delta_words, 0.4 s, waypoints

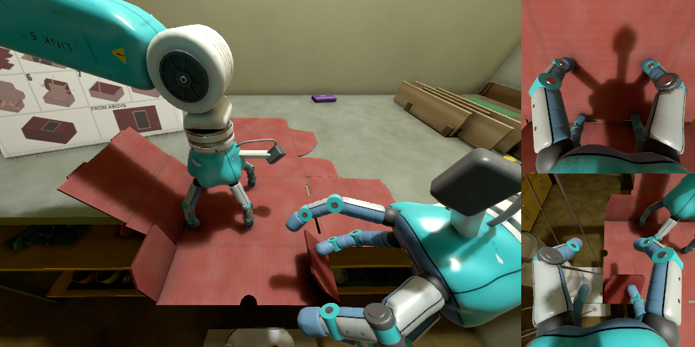R 59 188 57, -82 57 1, 40 57 71, 94, tips 0 -53 123, 53 0 123, 0 54 123, -53 0 123. L -65 256 202, 0 100 0, 71 0 -71, 112, tips 0 63 123, 65 0 123, 0 -63 123, -63 0 123. Base. Head 0 43. Camera 270, 0 68 73, 100 0 0

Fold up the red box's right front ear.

R left 29 down 33 away 1 tipaway 0 close 2t500500500i500500500m500498500r500500500 L left 2 down 8 tipaway 0 close 1t500500500i498500501m500500501r505500502 B500500500
